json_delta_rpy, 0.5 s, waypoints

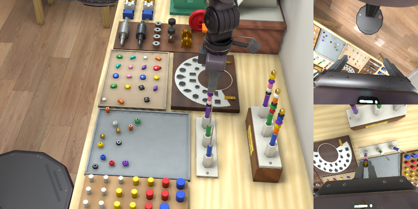R 603 -453 166, 0 0 -100, -57 -82 0, 12. L 304 -52 413, 0 0 -100, 0 100 0, 110. Base. Camera 86 -1170 922, 32 65 -69, 90 -43 2

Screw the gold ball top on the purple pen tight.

{"right": {"position": {"x": 0.4, "y": 0.4, "z": 0.3}, "rotation": {"roll": -0.1, "pitch": -0.1, "yaw": -62.4}, "grip": 0.07}, "left": {"position": {"x": -0.3, "y": -0.3, "z": -0.3}}, "base": {"forward": 0.2, "left": 0.1, "turn_left": 0.0}}
